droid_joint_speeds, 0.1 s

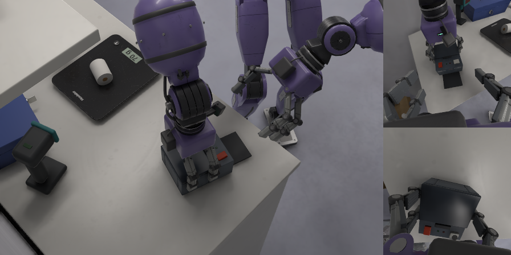R joints -49 140 39 83 124 -49 85, 570 -408 48, 0 -1 -100, -95 -32 1, 109. L joints 110 37 -88 106 -129 32 -136, 528 -264 144, 24 -73 -64, -95 -31 0, 128. Torso joints 432. Camera 1099 -489 1033, -53 9 -84, 16 99 0

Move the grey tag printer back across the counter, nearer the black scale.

[0.00, -0.24, 0.04, -0.26, 0.12, -0.23, -0.37, 0.24, 0.01, -0.02, -0.01, -0.03, 0.02, -0.01, -0.01, 0.00, 0.000]
